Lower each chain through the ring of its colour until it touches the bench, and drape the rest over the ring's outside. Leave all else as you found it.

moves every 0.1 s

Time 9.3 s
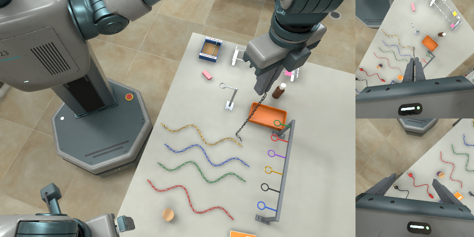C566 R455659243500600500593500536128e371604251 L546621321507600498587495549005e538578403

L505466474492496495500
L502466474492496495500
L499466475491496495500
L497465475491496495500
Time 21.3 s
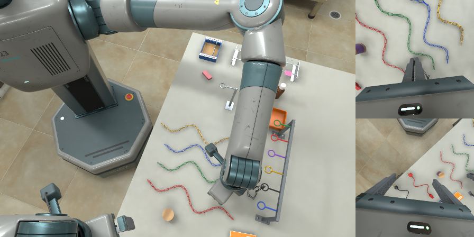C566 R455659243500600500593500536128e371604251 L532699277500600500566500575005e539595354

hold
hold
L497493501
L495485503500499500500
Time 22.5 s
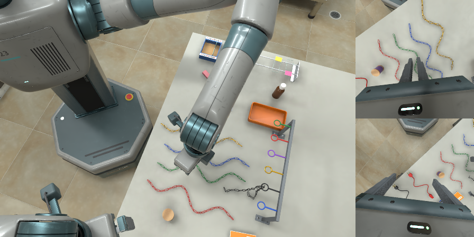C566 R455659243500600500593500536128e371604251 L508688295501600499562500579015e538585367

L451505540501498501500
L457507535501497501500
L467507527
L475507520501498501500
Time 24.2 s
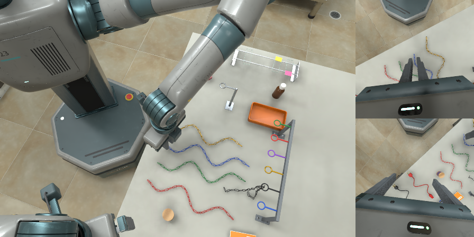C566 R455659243500600500593500536128e371604251 L489692310500600500558500581015e536581366

L494506504
L490512506
L489517508
L491516506
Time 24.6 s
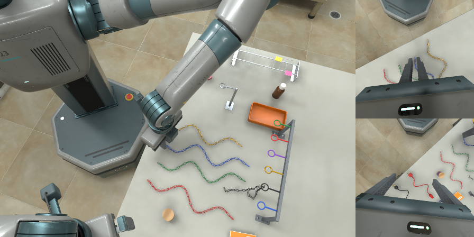C566 R455659242500600500593500536128e371604251 L486696312501600500558500581015e536582363

L495513504
L497509502e503510494
L499506501e504509497
Le502506498
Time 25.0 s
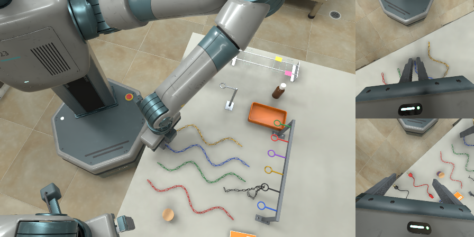C566 R455659243500600500593500536128e371604251 L486700312500600500558500581015e537585361

hold
hold
hold
L499499500500500500485
hold
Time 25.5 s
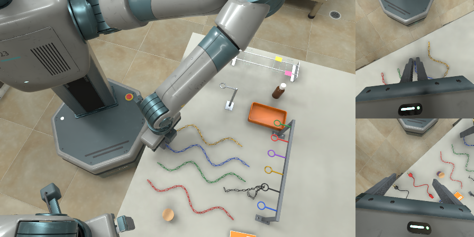C566 R455659243500600500593500536128e371604251 L486700312500600500558500581005e537585361

hold
hold
L501494500
L506486499
L513474497
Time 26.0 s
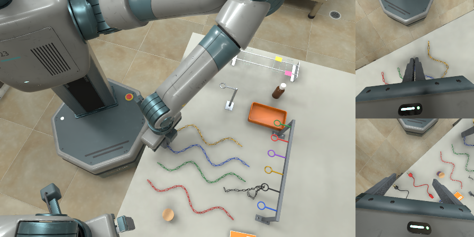C566 R455659242500600500593500536128e371604251 L487698312500600500559500581005e537584362

L520463496
L525455494499500499500
L529450493e505491536
L533448493499500498500
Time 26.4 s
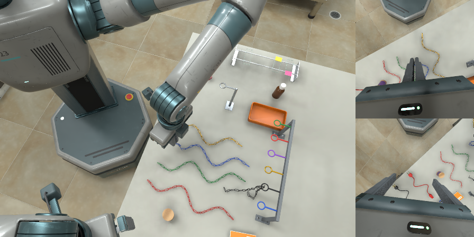C566 R455659243500600500593500536128e371604251 L495684310500600499558501581005e538580374

L536448492498500498500
L539449491498500498500
L541451491498500497500
L542452491497500497500
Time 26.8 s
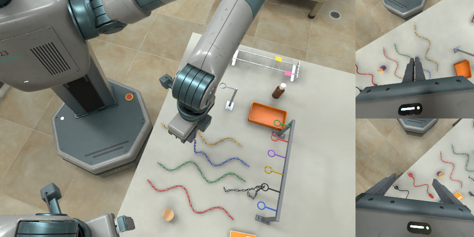C566 R455659243500600500593500536128e371604251 L509667307502600496559502581005e539579386

L542454491497500496500e500499517
L542455491496500496500e500499513
L541455490496500496500e499498509
L540455489496500496500
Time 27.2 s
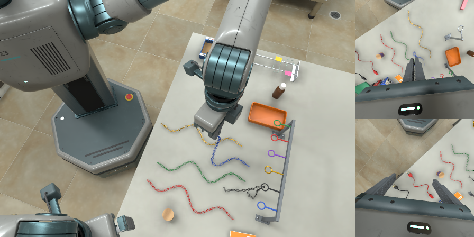C566 R455659243500600500593500536128e371604251 L524651304505600492559503581005e539578393

L539455489496500495500
L537456489496500495500
L534457489496500496500
L531460489496500496500
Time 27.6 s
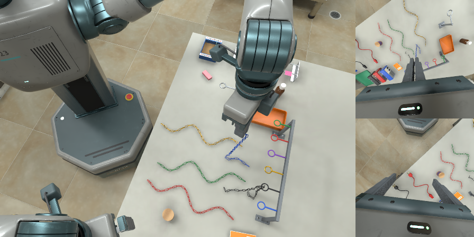C566 R455659243500600500593500536128e371604251 L537636301510599487559504580004e537576394

L528462489496500496500
L524464488496500496500
L518464488496499496500
L513465487496499496500
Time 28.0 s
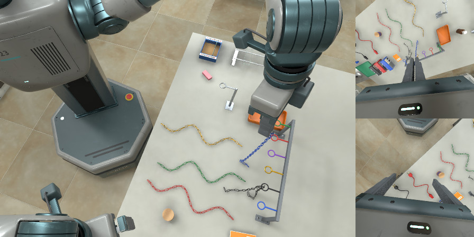C566 R455659243500600500593500536128e371604251 L547623297514598483559506580004e535572392

L509465486496500496500e492489488
L504465485496500496500e492489487
L499466485496500496500
L494465485496500496500
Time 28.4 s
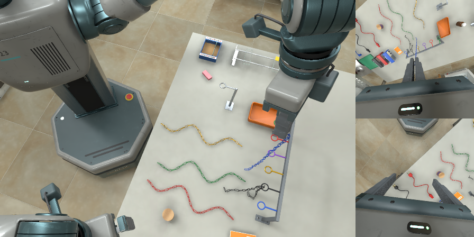C566 R455659243500600500593500536128e371604251 L549612291518596479559507580004e532567389

L489465485496500497500
L487464484496500497500
L487464483496500497500
L489466481496500497500
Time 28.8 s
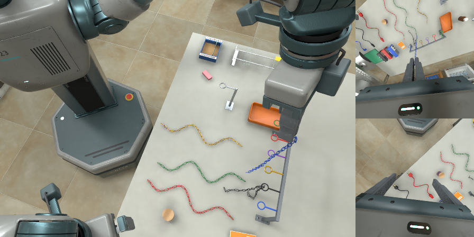C566 R455659243500600500593500536128e371604251 L546600286522594475559508580004e527561384

L491468479497500497500
L494471477497500498500
L498474475497500498500
L502479474
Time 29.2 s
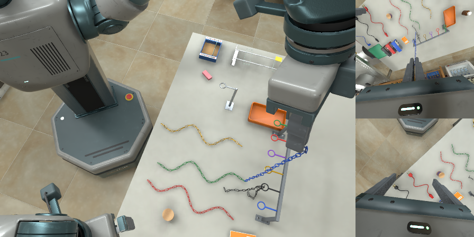C566 R455659243500600500593500536128e371604251 L545590278524593472560509580004e521556377

L504482475498500498500
L506485476
L507488478
L507492481
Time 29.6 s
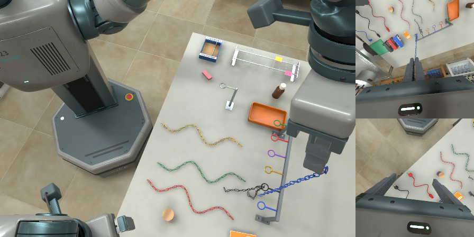C566 R455659243500600500593500536128e371604251 L547584269525592471560509580004e517554367

L507497485e497507475
L506501489e501510480
L505503492e504511484
L503502495e503508488
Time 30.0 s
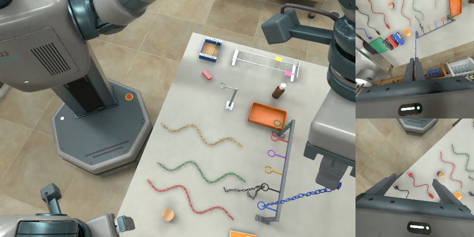C566 R455659243500600500593500536128e371604251 L550585264525592470560509580004e517556361

hold
hold
hold
L498499501
